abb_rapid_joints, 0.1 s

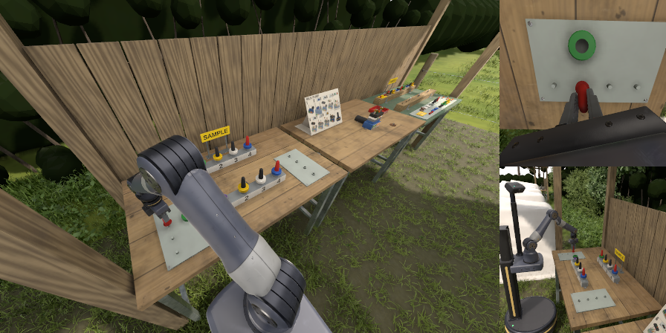R joints -23 49 74 0 57 95, 538 204 932, 0 0 -100, -95 -32 0, 18. Torso joints 546. Base. Camera 12 109 1578, 62 -41 -67, -55 -84 0
MoveAbsJ [-23.1,48.7,74.3,-0.1,57.2,94.7], vmax, fine, tool0;
g_MoveTo 17.8;
Set_torso [546.0];
Set_base [0.0,0.0,0.0];

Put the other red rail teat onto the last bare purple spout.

MoveAbsJ [-21.5,45.3,75.8,-0.2,59.1,88.1], vmax, fine, tool0;
g_MoveTo 16.2;
Set_base [0.0,-0.1,0.0];
